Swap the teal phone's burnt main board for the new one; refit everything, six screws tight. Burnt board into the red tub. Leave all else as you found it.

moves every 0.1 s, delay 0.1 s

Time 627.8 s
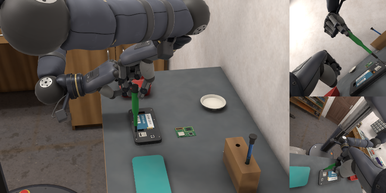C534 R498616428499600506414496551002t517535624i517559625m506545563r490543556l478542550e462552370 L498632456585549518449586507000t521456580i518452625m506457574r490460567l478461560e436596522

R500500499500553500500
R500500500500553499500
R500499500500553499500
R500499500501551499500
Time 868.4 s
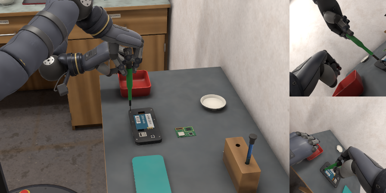C534 R493618456510599495588494547002t516535624i516560625m506545563r490543556l478542550e429584377 L494632485585549518449586507000t521456580i518452625m506457574r490460567l478461560e435595550

R500503499500480501500
R500503500500489501500
hold
R499503499
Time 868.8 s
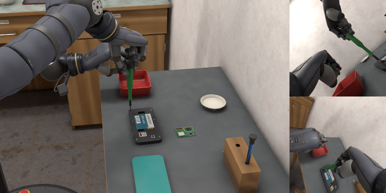C534 R493618456510599499570494571002t516535624i516560625m506545563r490543556l478542550e434577369 L494632485585549518449586507000t521456580i518452625m506457574r490460567l478461560e435595551

hold
R499503499500499500500
R499503499500493500500
R500503500500485500500
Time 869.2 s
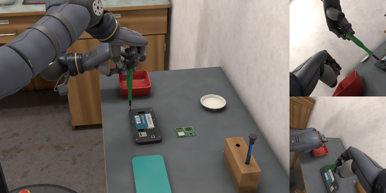C534 R493618456510599499570494571002t516535624i516560625m506545563r490543556l478542550e434577369 L494632485585549518449586507000t521456580i518452625m506457574r490460567l478461560e435595551

R500503499499476501500
R500503499499470501500
R501503498500467500500
R501503499500466500500
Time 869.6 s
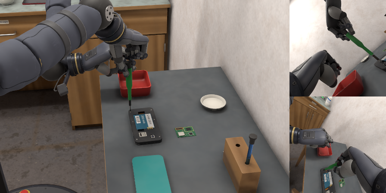C534 R493618457510599501544494590002t516535624i516560625m506545563r490543556l478542550e440569365 L494632485585549518449586507000t521456580i518452625m506457574r490460567l478461560e435595551

R500503499500466501500
R500503499500466501500
R500503499500466501500
R500503500500466501500
